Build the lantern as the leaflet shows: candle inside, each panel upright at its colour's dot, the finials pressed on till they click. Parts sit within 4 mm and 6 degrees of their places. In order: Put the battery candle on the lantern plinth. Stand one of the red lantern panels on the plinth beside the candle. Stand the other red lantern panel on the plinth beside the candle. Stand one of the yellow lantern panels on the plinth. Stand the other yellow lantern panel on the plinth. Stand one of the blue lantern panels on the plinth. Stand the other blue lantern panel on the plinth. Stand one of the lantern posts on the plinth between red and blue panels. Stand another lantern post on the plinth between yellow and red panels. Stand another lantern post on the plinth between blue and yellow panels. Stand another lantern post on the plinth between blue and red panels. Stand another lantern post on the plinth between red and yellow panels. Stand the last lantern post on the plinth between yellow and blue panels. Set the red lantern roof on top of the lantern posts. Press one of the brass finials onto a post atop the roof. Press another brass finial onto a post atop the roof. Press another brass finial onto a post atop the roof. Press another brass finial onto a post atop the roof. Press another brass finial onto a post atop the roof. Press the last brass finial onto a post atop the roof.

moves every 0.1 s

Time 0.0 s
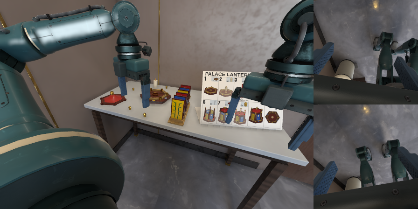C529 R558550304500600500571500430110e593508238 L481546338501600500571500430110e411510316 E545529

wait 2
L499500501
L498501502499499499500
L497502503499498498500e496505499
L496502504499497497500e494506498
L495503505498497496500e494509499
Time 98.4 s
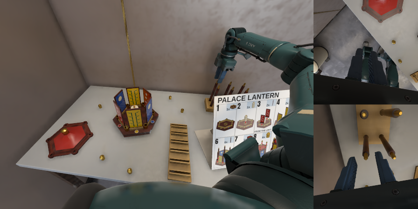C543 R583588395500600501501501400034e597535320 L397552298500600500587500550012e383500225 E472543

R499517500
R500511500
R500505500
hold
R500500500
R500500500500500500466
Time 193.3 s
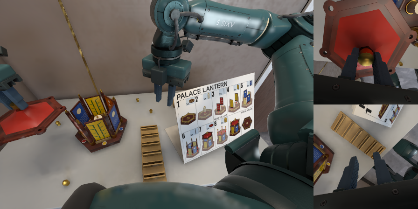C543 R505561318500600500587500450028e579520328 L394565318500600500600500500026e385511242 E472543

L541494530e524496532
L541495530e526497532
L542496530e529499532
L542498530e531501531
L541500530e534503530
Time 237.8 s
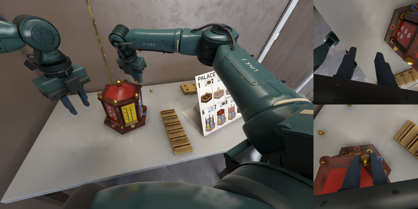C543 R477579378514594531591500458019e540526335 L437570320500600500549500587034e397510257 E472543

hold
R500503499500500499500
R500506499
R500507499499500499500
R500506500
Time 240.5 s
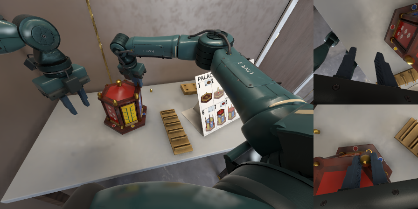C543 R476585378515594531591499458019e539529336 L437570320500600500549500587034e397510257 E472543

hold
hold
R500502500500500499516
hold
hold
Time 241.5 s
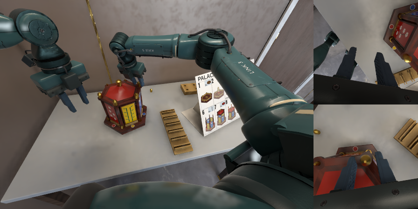C543 R476583378516594531591498459035e539529336 L437567321500600500549500587034e398509257 E472543

R502482500499500501500 L504470512
R508473501497500502500 L506465521
R518467502493500503500 L508465528
R530469502486500507500 L509473529
R538476501481500510500 L508484525
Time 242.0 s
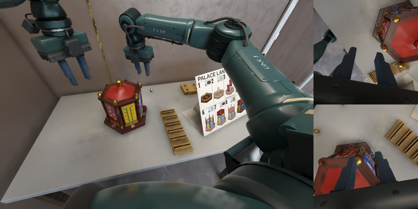C543 R486569379508598517591500459035e546524335 L441550333500600500549500587034e409505264 E472543

R539487502482500509500 L505499517
R534497502486500507500 L502509509
R522507501492500503500 L500509504
R511512501
R504510500
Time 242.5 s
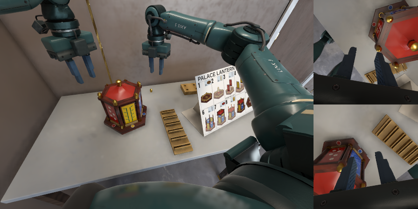C543 R499570380500600500591500459035e558527335 L442552337500600500549500587034e414507268 E472543

hold
hold
hold
B501500504
B505501515
B509503530
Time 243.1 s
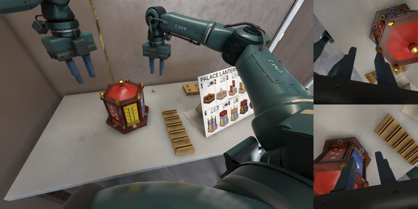C542 R499570380500600500591500459035e560527334 L442552337500600500549500587034e414507269 E472543

B514504546
R498500500500500500500 B517505558
B520506566
B521507569
R500500500 B521507569
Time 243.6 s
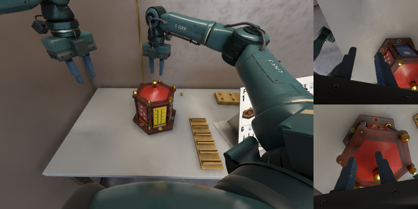C543 R499570380500600500591500459035e562527333 L442552337500600500549500587034e416507269 E472543

B519507565
B516506556
B513504545
B509502530
B504501514
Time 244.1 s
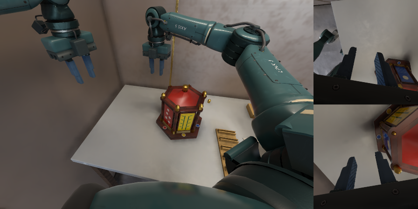C543 R499570380500600500591500459035e560527335 L442553337500600500549500587034e414507268 E472543

hold
hold
hold
hold
hold
hold
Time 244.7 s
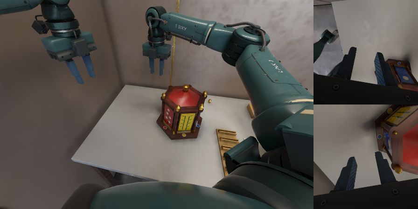C543 R499570380500600500591500459035e559527335 L442552337500600500549500587034e414507268 E472543

R503495501500500500508
R508491502
R522493504500502500500
R535500507500504500500
R545508509500505500500
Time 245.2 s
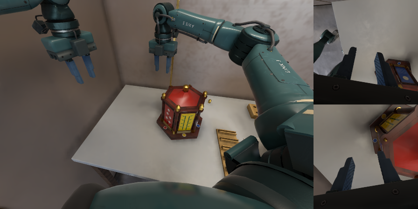C543 R508568382500600500590500456043e565527334 L442552337500600500549500587034e414507268 E472543

R549514510500506500500
R551518510500507500500
R551519511500507500500
R550520511500507500500
R550521510500508500500
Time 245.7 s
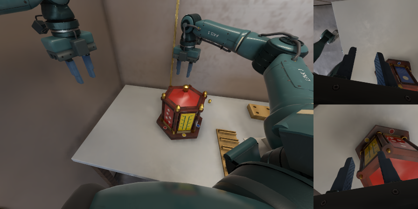C543 R535577388500600500584500446043e582532329 L442552337500600500549500587034e414507268 E472543

R549521510500508500500
R549521510500508499500
R548523510500508500500
R548525509500508500500
R547527510500508500500
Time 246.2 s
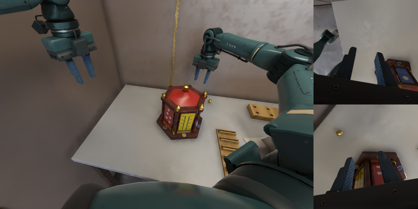C543 R561589393500600500575500433043e591537324 L442552337500600500549500587034e414507268 E472543

R544530510500507500500
R541534508500507499500
R537537507500506499500e499508501
R529540506500505500500
R521539505501503500500
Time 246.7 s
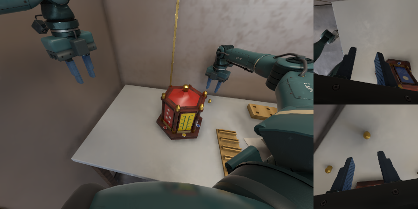C543 R582608398500600499566500425043e591543324 L442552337500600500549500587034e414507268 E472543

R512532502
R505522501
R501511501
hold
hold
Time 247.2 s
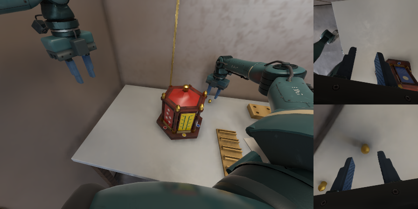C543 R585619398500600500565500424043e589547325 L442552337500600500549500587034e414507268 E472543

hold
hold
R500506500
R501514500
R501520501
R500523501
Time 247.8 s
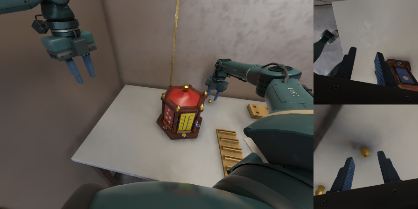C543 R585624399500600500565500424043e588549326 L442552337500600500549500587034e414507268 E472543

R500519501
R500513500
hold
hold
R500500500
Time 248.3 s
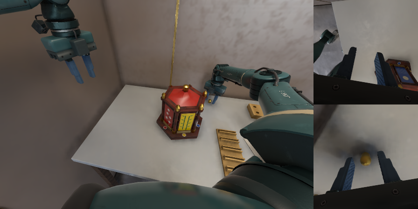C543 R585630399500600500565500424043e585552327 L442552337500600500549500587034e414507268 E472543

R500500500500500500460
R500500500500500500460
R500500500500500500462
hold
hold
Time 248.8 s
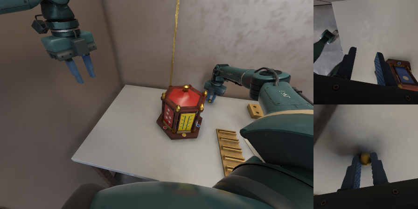C543 R585630399500600500565500424019e585552327 L442552337500600500549500587034e414507268 E472543

hold
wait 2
R500496500
R500491500
R499480499
R496469499
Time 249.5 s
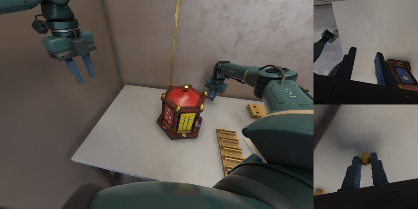C543 R585624398500600500565500424019e587550326 L442552337500600500549500587034e414507268 E472543

R491459496500497500500
R484455493499494500500
R478455490499491500500
R473457488500489500500
R469460486500487500500
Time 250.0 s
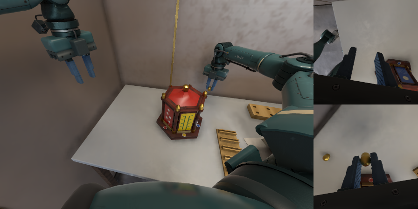C543 R574600394500600501576500435019e595541322 L442552337500600500549500587034e414507268 E472543

R466464485499486500500
R463467484499486501500
R462469483499486501500
R461470482499486500500e495488503
R459472482500487500500
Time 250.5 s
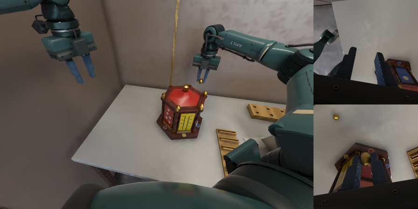C543 R554583384500600500590500457019e595536321 L442552337500600500549500587034e414507268 E472543

R461478483500489501500
R466486485499491501500
R476496490499495500500
R485505494
R494507497
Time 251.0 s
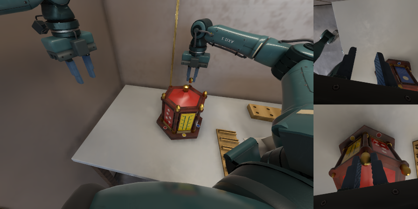C543 R541579378500600500594500467019e592534324 L442553337500600500549500587034e414507268 E472543

hold
hold
hold
R501502500
R501505499500500499500
R501506499
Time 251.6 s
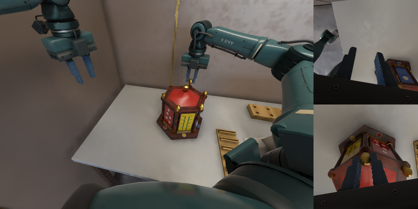C543 R541580378500600500594500467019e592534324 L442552337500600500549500587034e414507268 E472543

R500506499
R500506500
R500507500
R500508500
R500509500
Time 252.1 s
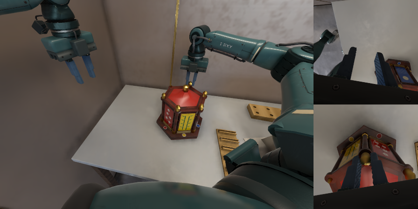C543 R540584378501600500594499467019e592535323 L442552337500600500549500587034e414507268 E472543

R500511500
R501514500
R502514500
hold
hold
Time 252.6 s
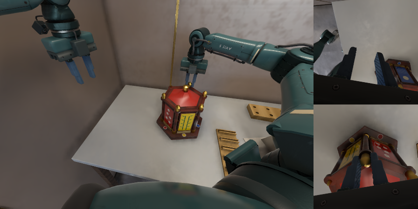C542 R540585378500600501594500467019e592536324 L442553337500600500549500587034e414507268 E472543

hold
R501506500
R501502500
R501499500
R501497499
R501496499
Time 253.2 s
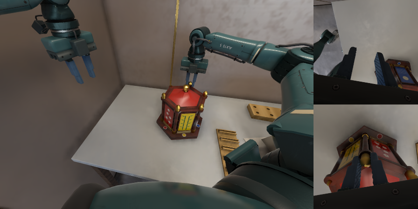C543 R541585378500600500594500467019e592536323 L442552337500600500549500587034e414507268 E472543

R500497500
hold
hold
R500502500
R500504500
